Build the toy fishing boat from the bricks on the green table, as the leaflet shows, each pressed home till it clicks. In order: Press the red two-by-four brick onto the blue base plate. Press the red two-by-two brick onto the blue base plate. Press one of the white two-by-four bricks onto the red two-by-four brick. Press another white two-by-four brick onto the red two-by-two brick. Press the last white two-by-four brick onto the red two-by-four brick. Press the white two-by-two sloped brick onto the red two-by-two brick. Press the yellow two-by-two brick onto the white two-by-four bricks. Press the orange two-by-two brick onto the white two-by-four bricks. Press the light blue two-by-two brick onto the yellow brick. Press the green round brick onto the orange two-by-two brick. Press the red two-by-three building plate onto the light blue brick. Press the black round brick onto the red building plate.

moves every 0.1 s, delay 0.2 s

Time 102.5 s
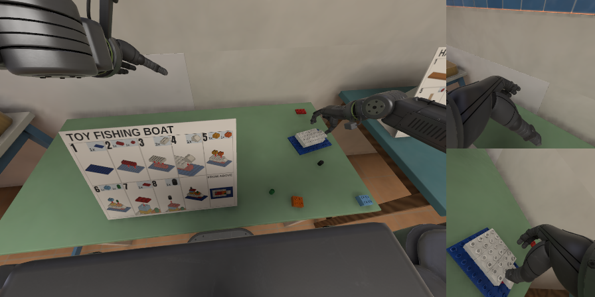C556 R595617350507600504449500586052t513507604i520571605m506571605r492534552l482533548e626558260 L458548333545567558579499439081t513510603i518411604m503411605r489410602l476412586e391512258

R451493494503476497500
R451494494503476497500
R450495494504476498500
R451497494504475498500e492498521 Le500500499
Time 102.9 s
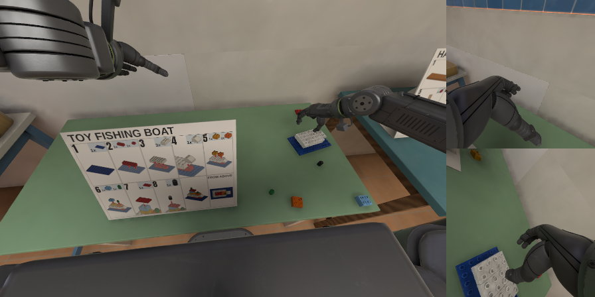C556 R580614349510599509428501569052t513507604i520571605m506571605r492534555l482532550e625558264 L458549333545567559579500439081t513510603i518411604m503411605r489410602l476412586e391512259

R451498494504475498500r500499500
R451498494504476498500
R451499494504476499500
R451500494504476499500
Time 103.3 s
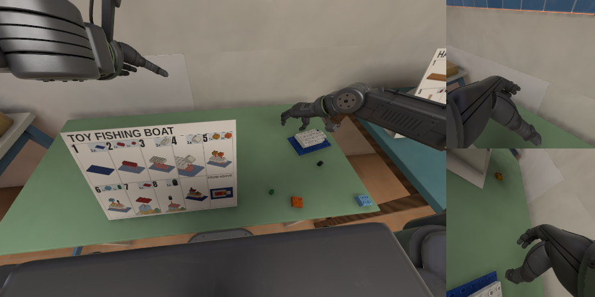C556 R565613347509598516412501548052t513507604i520571605m506571605r492534555l482532550e622558270 L458549333545567558579499439081t513510603i518411604m503411605r489410602l476412586e391512259

R452501494504476500500
R452501494505476500500e484501527
R452502494505476500500e482499528
R452503494505475500500
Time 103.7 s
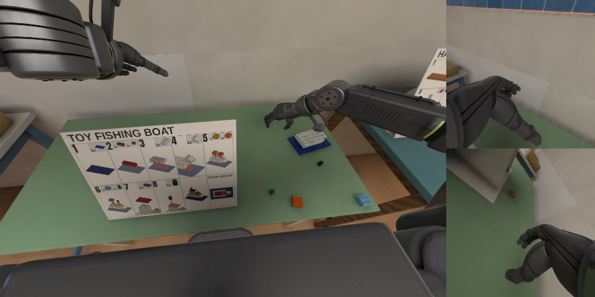C556 R549612346506597522403501523052t513507604i520571605m506571605r492533555l482532550e618558279 L458549333545567558579499439081t513510603i518411604m503411605r489410602l476412586e391512259

R452504494505475500500
R452505494505476501500
R452505494504476501500
R452506494504476502500
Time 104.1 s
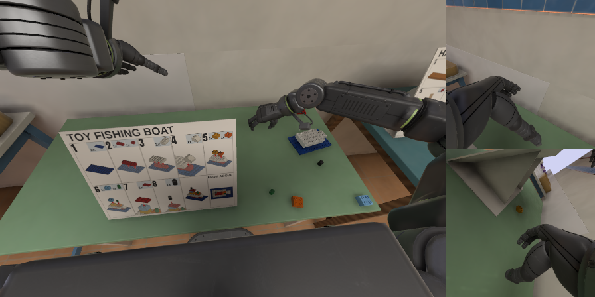C556 R534612344500596528400500497052t513507604i520571605m506571605r492533555l482532550e612558288 L458549333545567558579499439081t513510603i518411604m503411605r489410602l476412586e391512258

R452508494504476502500
R453510494505476502500
R454511494505476502500e467512525
R461511495504479502500e470510521
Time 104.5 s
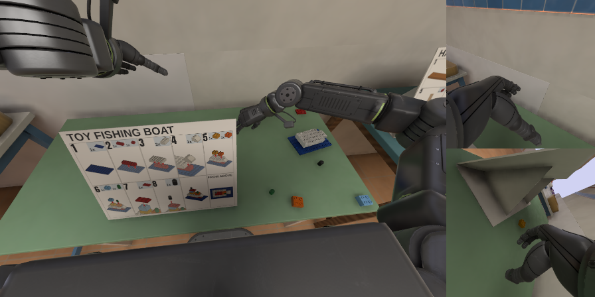C556 R517614343489594531405500468052t513507604i520571605m506571605r492533555l482532550e601562299 L458549333545567558579499439081t513510603i518411604m503411605r489410602l476412586e391512258

R469510496503483502500e477508515
R481508497
hold
hold
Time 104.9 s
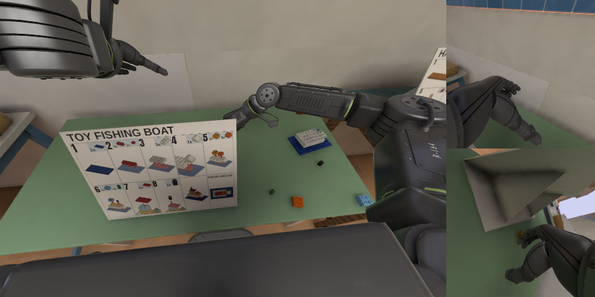C556 R505617342481593532414500449052t513507604i520571605m506571605r492533555l482532550e594564304 L458549333545567558579499439081t513510603i518411604m503411605r489410602l476412586e391512258

hold
hold
R484499497
R467498494
R447498492
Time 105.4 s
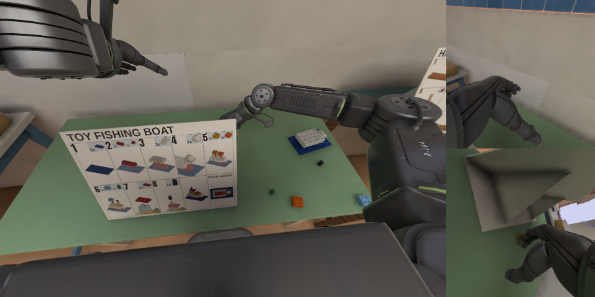C556 R503618341479593532416500445052t513507604i520571605m506571605r492533555l482532550e592565305 L458549333545567558579499439081t513510603i518411604m503411605r489410602l476412586e391512258

R435500490501499500500e451497523
R428504489e442498523
R428508489e441500519
R438514490e448505513
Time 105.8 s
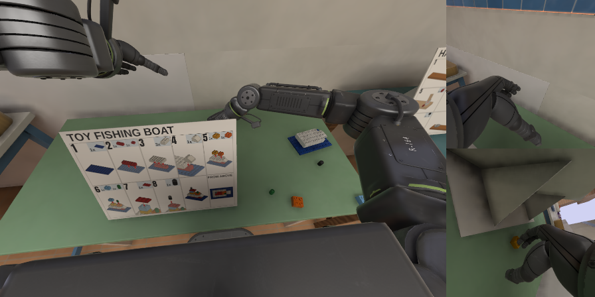C556 R490618340480593531416500445052t513507604i520571605m506571605r492533555l482532550e583565310 L458549333545567558579499439081t513510603i518411604m503411605r489410602l476412586e391512258

R453516492e458508508
R471514494e473507504
hold
hold
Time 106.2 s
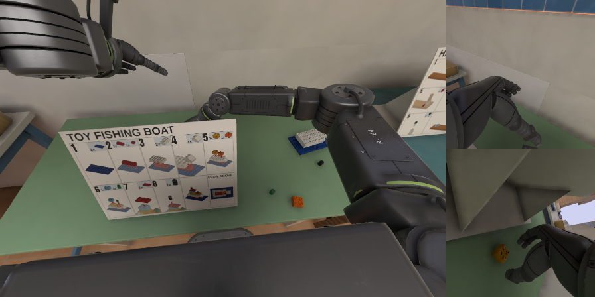C556 R470621337480593532417501445052t513507604i520571605m506571605r492533555l482532550e566566315 L458549333545567558579499439081t513510603i518411604m503411605r489410602l476412586e391512258

hold
hold
hold
R501507500500501501500t500502500
R502514500t500509500i499496500m500496500l500500499
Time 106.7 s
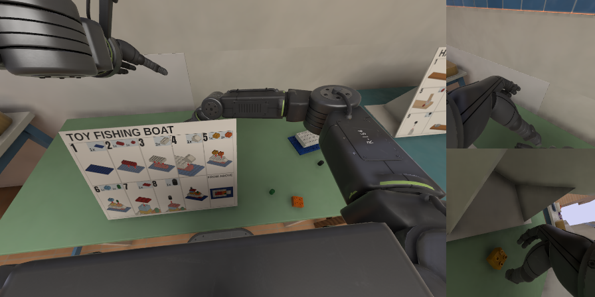C556 R466623336479593532417500445052t513507604i520571605m506571605r492533555l482532550e562567315 L458548333545567558579499439081t513510603i518411604m503411605r489410602l476412586e391512258

R502524500t500503500i500498500m500498500l500501500
R501529500t500506500i500497500m500497500
R501526500t501515498i499492499m500492498r500500498l500500499
R501519499t500503500i500498500m500498500r499500500l500499500
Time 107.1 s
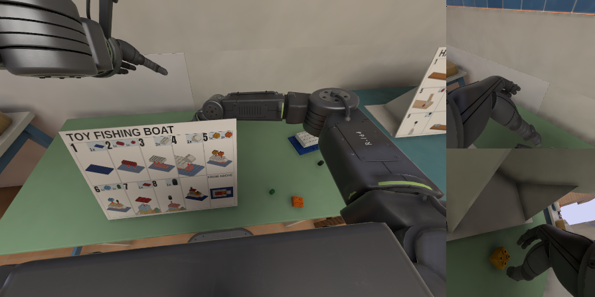C556 R466627336479592532416500445045t513512604i520569605m506569605r492533555l482533550e562571315 L458548333545567558579499439081t513510603i518411604m503411605r489410602l476412586e391512258

R500511499t499495500i500501500
Rt499490501m500503501l500500501
Rt500491501
Rt501494501
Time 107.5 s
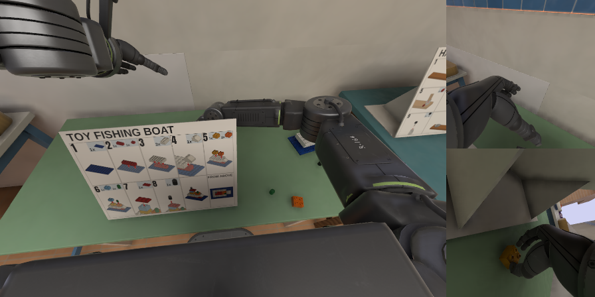C556 R466632336479592532416500445035t512518604i520566605m506566605r491533555l482532550e561573314 L458548333545567559579499439081t513510603i518411604m503411605r489410602l476412586e391512258

hold
Rt501501500
Rt501503500
R501500499t500504500
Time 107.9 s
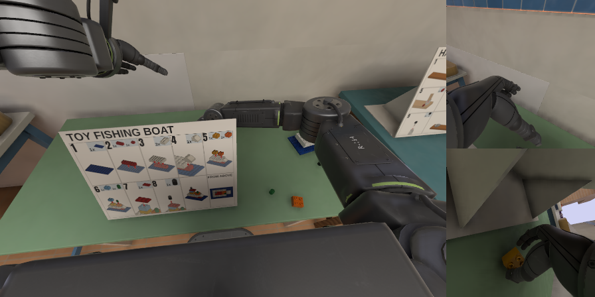C556 R466634336479592532416500445047t512507605i520567605m506567605r491533555l482533550e561574314 L458549333545567558579499439081t513510603i518411604m503411605r489410602l476412586e391512258

hold
R501500499
R501500499
hold
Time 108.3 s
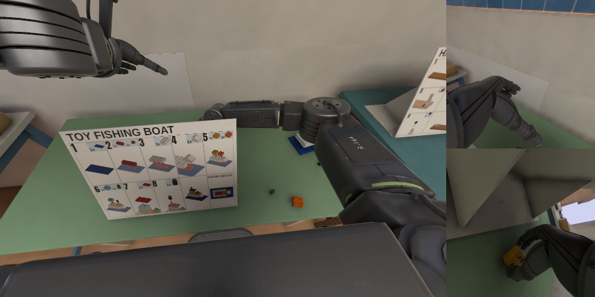C556 R466633336479592532416500445044t512510605i520567605m506567605r491533555l482533550e561574314 L458548333545567558579499439081t513510603i518411604m503411605r489410602l476412586e391512258

Rt500502499
Rt500501500
hold
Rt500499500
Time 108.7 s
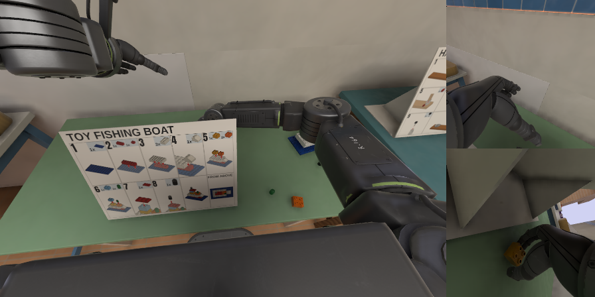C556 R467633336479592532416500445043t512512605i520567605m506567605r491533555l482533550e562574314 L458548333545567558579499439081t513510603i518411604m503411605r489410602l476412586e391512258

R500501499t500505500i500495500m500495500
R499503498500499500500
Rt500505500i500495500m500495500
Rt500504500i500495500m500495500
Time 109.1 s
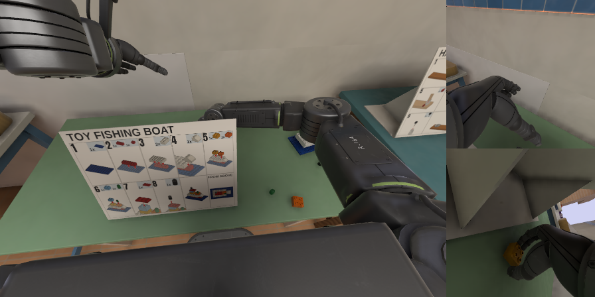C556 R467633336479592532416500445038t512514605i520564605m506564605r491533555l482533550e562574314 L458548333545567558579499439081t513510603i518411604m503411605r489410602l476412586e391512258

Rt500504500i500495500m500495500
Rt500504500i500495500m500495500
Rt501506499i500498500m500497499
Rt502518495i499493498m499493497r500501498l501500498
Rt503529490i498488496m499488495r501500497
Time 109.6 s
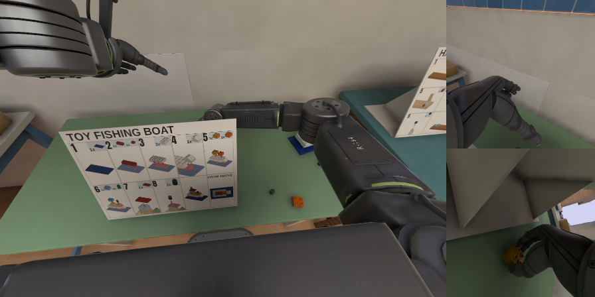C556 R466634336479592532417500445029t512517605i520559606m506559606r491533555l482533550e561574314 L458548333545567558579499439081t513510603i518411604m503411605r489410602l476412586e391512258

Rt503530488i498485495m499486494l501500498
R504495499500502500500t503530488i498483495m500484494r500500498l501500498
R510484500500505500500r500500498e512482502
R520475501500510500500r500500498l500500498
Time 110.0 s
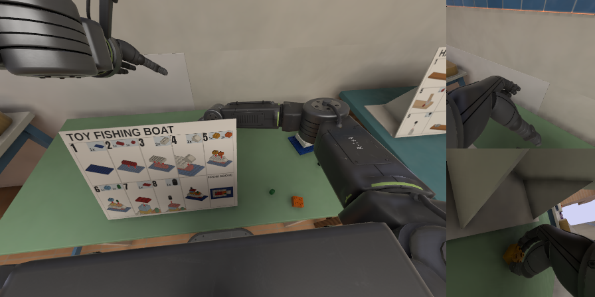C556 R466634336479592532417500445026t513520604i519559605m505559605r492533553l482533548e561574314 L458548333545567558579499439081t513510603i518411604m503411605r489410602l476412586e391512258

R533471501500517499500r500500498l500500498
R544473501500522500500
R552477501500524500500t502530489r500500498l500500498
R556482502500525500500
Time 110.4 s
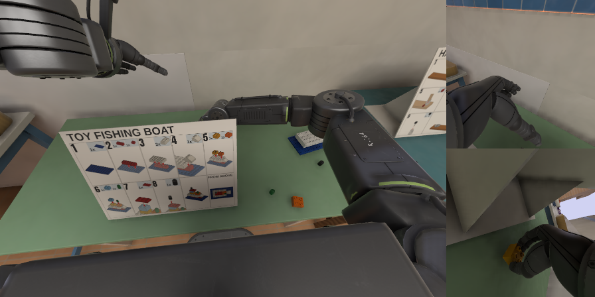C556 R471628337482592534412500452026t513520604i519559605m506558605r492533551l482533546e567568314 L458549333545567558579499439081t513510603i518411604m503411605r489410602l476412586e391512258

R557485502500526500500
R558489502500526500500t503530488i499484495r500501499l500501499
R558491502500526500500
R559493503500526500500
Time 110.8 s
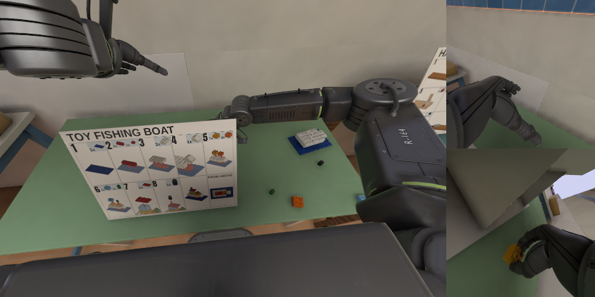C556 R491621338493592538402500481026t512520604i519558605m506558605r492533549l482533544e587559308 L458549333545567558579499439081t513510603i518411604m503411605r489410602l476412586e391512258

R559494503499526500500
R559495503499526500500r499501499l500501499
R559496503500526500500e538499466
R559497503500526499500
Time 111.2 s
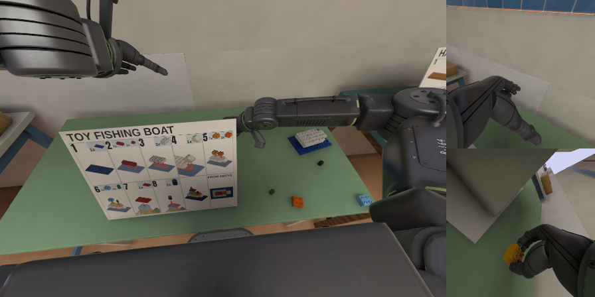C556 R507619339502592539400500505026t512520604i520558605m506558605r492534548l482534543e598560301 L458549333545567558579499439081t513510603i518411604m503411605r489410602l476412586e391512258

R559499503500526499500
R560499504500526499500
R560500504500526499500
R560500504500526499500
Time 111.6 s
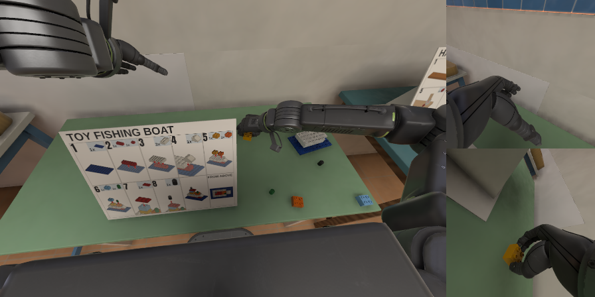C556 R526617340512592536406500533026t512520604i520558605m506558605r491535547l482535543e610560290 L458548333545567558579499439081t513510603i518411604m503411605r489410602l476412586e391512258

R559500504500526500500
R559501504500526500500
R560502503500526500500
R560502503500526499500
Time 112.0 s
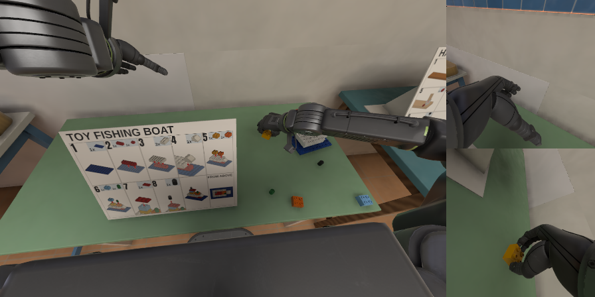C556 R545617342522593531419500558026t512520604i520558605m506558605r491535547l482535543e618560279 L458548333545567558579499439081t513510603i518411604m503411605r489410602l476412586e391512258

R560501504500526499500
R560502504500526499500t505530488m498484493r500501500
R560502504500526499500
R555501503501524499500
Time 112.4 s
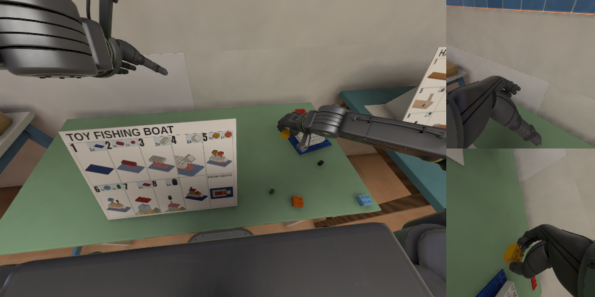C556 R564617343530593523438500578026t512520604i520558605m506558605r491535547l482535543e623560269 L458548333545567558579499439081t513510603i518411604m503411605r489410602l476412586e391512258

R546500503501520499500
R533500501500514500500
R519500501500508500500
R509500500500504500500
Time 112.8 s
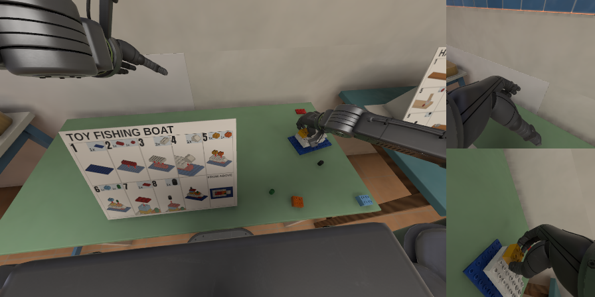C556 R582618344535592515461500592026t514520604i520558605m505558605r491536547l482535542e625559262 L458548333545567558579499439081t513510603i518411604m503411605r489410602l476412586e391512258

hold
Rt502530488m500485494
hold
hold
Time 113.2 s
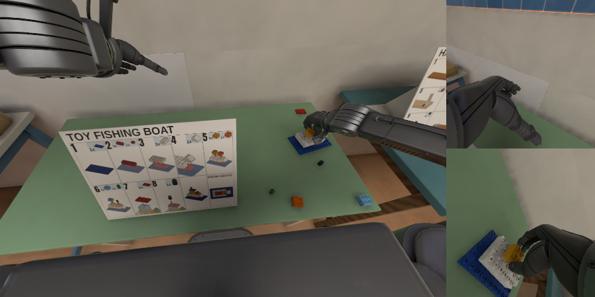C556 R587617344536593512467500594026t514520604i520558605m505558605r491536547l482535542e626559261 L458548333545567558579499439081t513510603i518411604m503411605r489410602l476412586e391512258

hold
hold
R498501499
hold
hold
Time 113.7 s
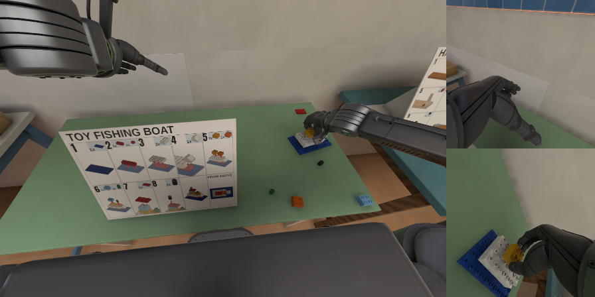C556 R587617344536592512467500595026t513520604i520558605m506558605r491536547l482535542e626559261 L458548333545567558579499439081t513510603i518411604m503411605r489410602l476412586e391512258

hold
hold
R501506501
R502511501499499500500
R502514501
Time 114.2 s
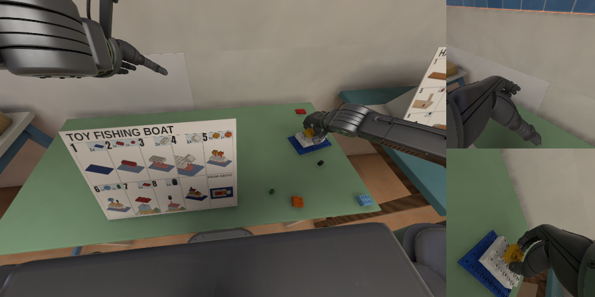C556 R586618344536592512467500595026t513520604i520558605m506558605r491536547l482535542e626559261 L458548333545567558579499439081t513510603i518411604m503411605r489410602l476412586e391512258

R502512500
R502509500
R502505500
R500502501
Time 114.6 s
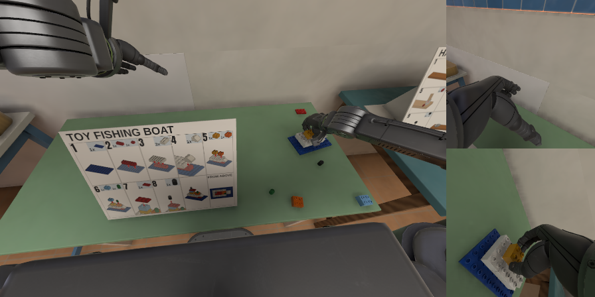C556 R587621345536593512467501594026t513520604i520558605m506558605r491536547l482535542e625560262 L458548333545567558579499439081t513510603i518411604m503411605r489410602l476412586e391512258

R498501501
R497502500
R498502498
R499501496
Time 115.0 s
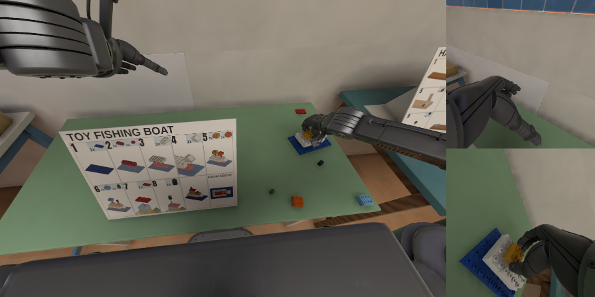C556 R587622345536593512467501594026t513520604i520558605m506558605r491536547l482535542e625560263 L458548333545567558579499439081t513510603i518411604m503411605r489410602l476412586e391512258

R502501496
R503501498
R503502500
R501503501
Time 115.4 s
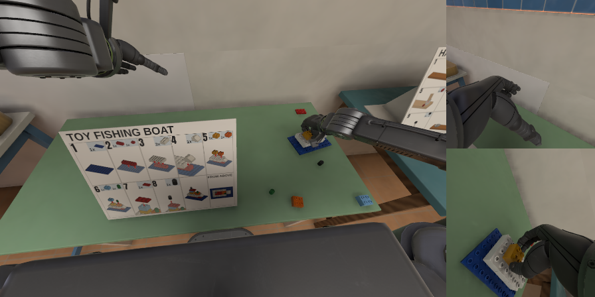C556 R587622345536593512467501594026t513520604i520558605m506558605r491536547l482535542e626560262 L458548333545567558579499439081t513510603i518411604m503411605r489410602l476412586e391512258

R499504501
R499507500
R500509500
R500511500
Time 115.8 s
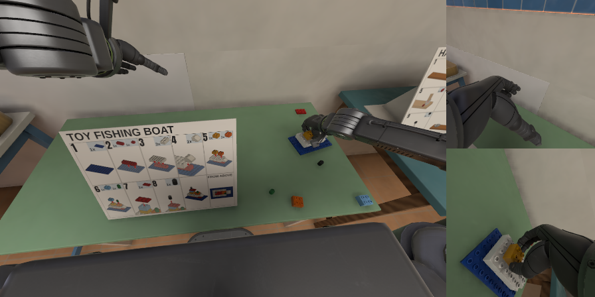C556 R587622345536593512467501594026t513519604i520558605m506558605r491536547l482535542e626560262 L458548333545567559579499439081t513510603i518411604m503411605r489410602l476412586e391512258

R500512500500500500500
R501510500
R502509500m499487495
hold
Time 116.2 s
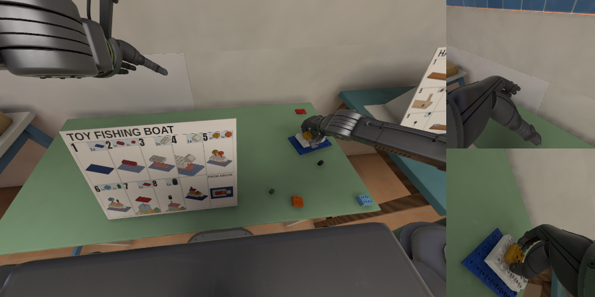C556 R587623345536592512467500594026t512519604i520557605m505557605r491536547l482535542e625560263 L458548333545567559579499439081t513510603i518411604m503411605r489410602l476412586e391512259

R503508500
R502506500
R501504500
R501503500
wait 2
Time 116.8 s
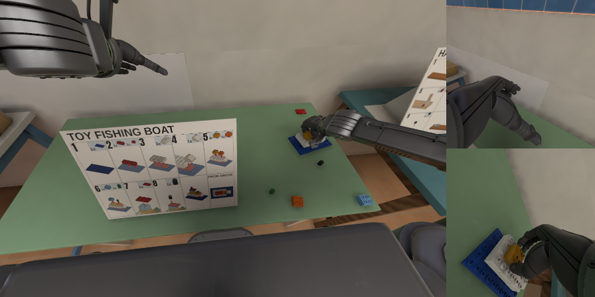C556 R587623345536592512467500594026t512519604i520557605m505557605r491536547l482535542e626560263 L458548333545567559579499439081t513510603i518411604m503411605r489410602l476412586e391512259

hold
R500501500t502517496i499493498m500493498
R499499500t499500500i500499500m500499500
R499498500t500499500i500501500m500501500
Rt500499500i500501500m500501500
R500498499t500499500i500502500m500502500
R500496499t500498500i500503500m500503500
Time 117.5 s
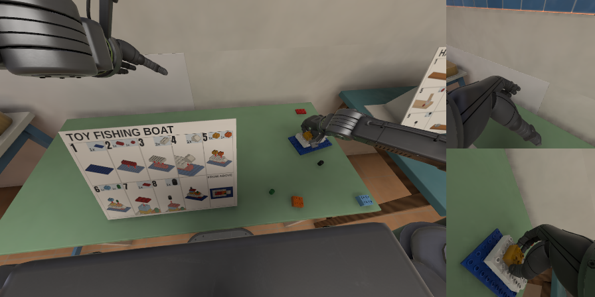C556 R587623345536593512467501594030t512516604i520559605m505559605r491536547l482535542e625560263 L458548333545567558579499439081t513510603i518411604m503411605r489410602l476412586e391512258

R500486499t500493499i500508500m500508500r500500501l500499503
R500476499t501490500i500512500m500512500r500498505
R500470499t501493500i500509500m500509500r500499504l500499505
R500471499
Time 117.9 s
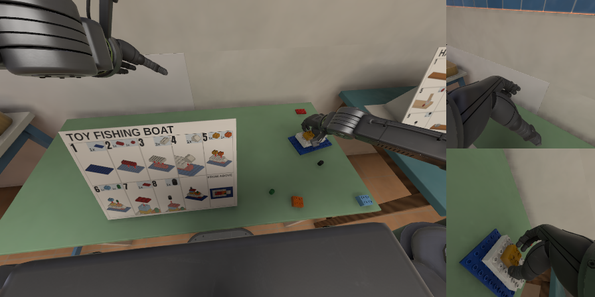C556 R587620345536592512467501594041t512512604i520565605m505565605r491536548l482534544e625560262 L458548333545567558579499439081t513510603i518411604m503411605r489410602l476412586e391512258

R500480499r500500502l500500501
Rl501500501
Rr500500502l501500501
hold
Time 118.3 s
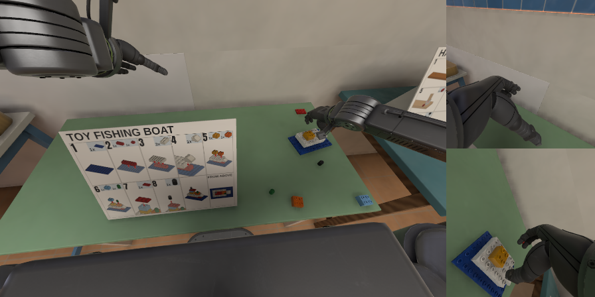C556 R587612345536593512467501594053t513506604i520571605m505571605r492534553l482533548e626558260 L458548333545567558579499439081t513510603i518411604m503411605r489410602l476412586e391512258

Rr500500502l500500501
Rt500501500l500500501
B499500500
B492504500
Rr500499501 B480510501
